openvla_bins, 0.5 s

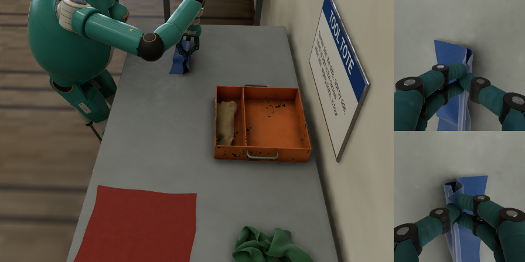R -46 -326 1611, -18 69 70, -98 -15 -10, 0, tips 0 -7 145, 12 4 146, -12 3 146. L -39 -499 1779, -17 69 70, 98 15 9, 0, tips 0 8 144, 12 -1 145, -12 -1 146. Base. Camera 1022, 0 -70 -71

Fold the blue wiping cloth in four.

162 150 149 129 113 142 0 128 128 128 128 128 128 128 128 128 163 151 149 130 114 142 1 128 128 128 128 128 128 128 128 128 128 128 128
